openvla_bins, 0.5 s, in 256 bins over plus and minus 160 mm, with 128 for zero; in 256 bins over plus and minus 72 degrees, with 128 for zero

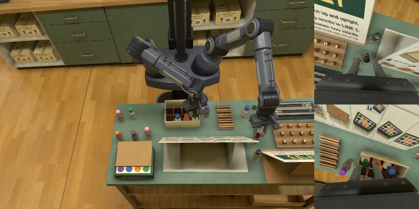R 196 47 1313, 9 55 83, -93 34 -12, 33. L 494 132 1206, 13 68 72, -98 19 -1, 40. Base. Camera 1255, -10 -55 -83

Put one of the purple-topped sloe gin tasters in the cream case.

46 139 106 129 136 140 93 128 128 128 128 128 128 93 128 128 128
